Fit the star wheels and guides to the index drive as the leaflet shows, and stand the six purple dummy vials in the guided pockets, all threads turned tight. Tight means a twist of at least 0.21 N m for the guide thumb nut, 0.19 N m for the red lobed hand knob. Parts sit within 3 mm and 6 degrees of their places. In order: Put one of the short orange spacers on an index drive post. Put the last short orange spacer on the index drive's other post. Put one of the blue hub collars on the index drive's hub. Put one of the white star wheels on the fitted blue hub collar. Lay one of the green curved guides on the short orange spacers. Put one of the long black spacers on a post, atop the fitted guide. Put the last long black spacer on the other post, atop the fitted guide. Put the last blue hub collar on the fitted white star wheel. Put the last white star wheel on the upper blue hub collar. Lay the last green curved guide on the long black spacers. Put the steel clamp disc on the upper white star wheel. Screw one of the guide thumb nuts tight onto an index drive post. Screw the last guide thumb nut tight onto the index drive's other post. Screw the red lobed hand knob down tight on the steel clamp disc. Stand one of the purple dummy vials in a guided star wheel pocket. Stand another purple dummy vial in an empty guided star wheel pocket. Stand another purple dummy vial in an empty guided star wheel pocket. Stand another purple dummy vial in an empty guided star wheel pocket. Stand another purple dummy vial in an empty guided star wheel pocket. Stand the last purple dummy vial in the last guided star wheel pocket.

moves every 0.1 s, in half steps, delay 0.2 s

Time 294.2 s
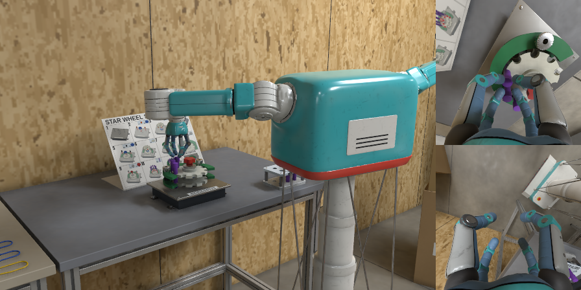C516 R655630722500600500404500473056t500465623i534500623m500535623r466500623e718548700 L463625676500600501589499545023t500518622i518500623m500481623r482500623e454567604

L604502524500512500500t500502500
L606502523500512500500e518512559
L606502523500512500500e521512561
L606502523500512500500e526510567
L607502521499512498500e534514572
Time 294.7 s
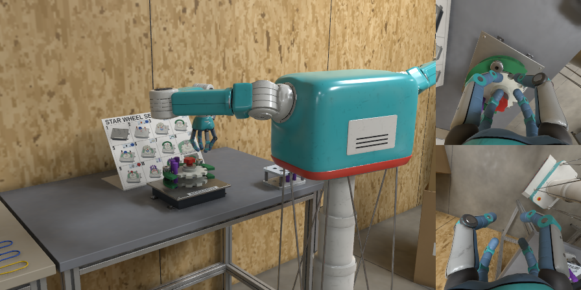C516 R655630723500600500404500473056t500465623i534500623m500535623r466500623e718548700 L490624682500600501594500534029t500521623i521500623m500478623r479500623e458570619

L605500521499512498500
L605502521500512500500
L606502523500512500500
L606502523500512500500
L603502522500512500500
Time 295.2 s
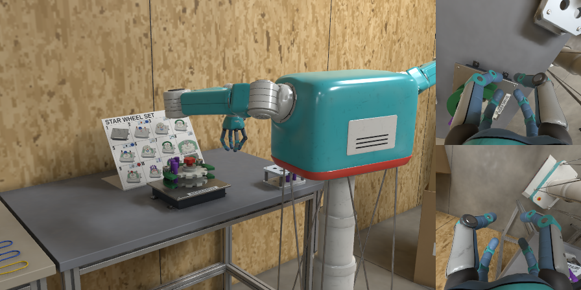C516 R655630722500600500404500473056t500465623i534500623m500535623r466500623e718548700 L522625689500600500597500522030t500521623i522500623m500478623r478500623e470574639

L603502522500512500500
L605502521500512500500
L605502521499512498500
L605502521499512498500
L599506521502512499500
